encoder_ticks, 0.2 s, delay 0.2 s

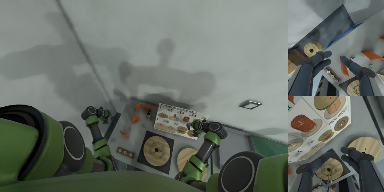R joints 33 -14 118 40 -96 104, 367 -323 229, 0 0 -100, -65 -76 0, 24, tips 0 -21 145, 12 20 147, -12 20 147. L joints 38 -12 111 40 -96 96, 362 353 199, 0 0 -100, 63 -77 0, 22, tips 0 20 145, 12 -19 146, -12 -19 146. Torso joints 842. Base. Camera 104 12 1033, 55 9 -83, 15 -99 0
2425,1884,3391,2501,958,3231,24,0,-21,145,12,20,147,-12,20,147,2485,1906,3315,2505,954,3145,22,0,20,145,12,-19,146,-12,-19,146,842,0,0,2048

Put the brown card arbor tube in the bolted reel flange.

2425,1884,3390,2501,958,3231,24,0,-21,145,12,20,146,-12,20,146,2289,1911,3297,2490,1048,3238,14,0,16,145,12,-14,146,-12,-14,146,842,0,0,2048
